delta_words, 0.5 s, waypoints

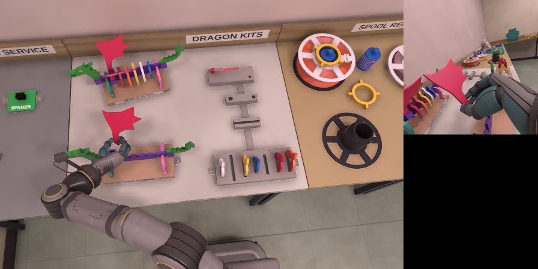R -213 815 288, -7 52 85, 100 -3 9, 10, tips 13 28 104, 17 51 105, 3 50 105. Base. Camera 981, 3 93 35, 100 -3 0

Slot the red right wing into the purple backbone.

R left 25 down 23 near 17 tipaway 0 close 10t501514495i500492498m500495498 B500500500
